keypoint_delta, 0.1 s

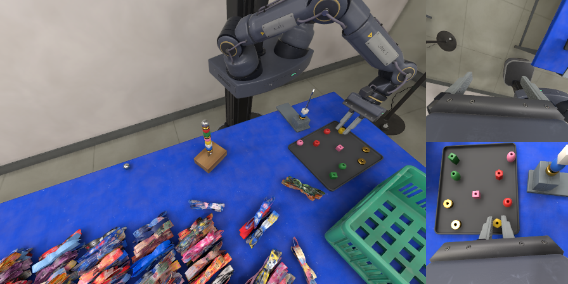R 435 582 464, -42 87 -27, -53 0 85, 19. L 746 284 783, 0 100 0, -86 0 -51, 110. Base. Camera 607, -6 80 59, 100 8 0

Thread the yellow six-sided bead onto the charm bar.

R500494500497500504503499496 L500500500500500500500500500 B500500500
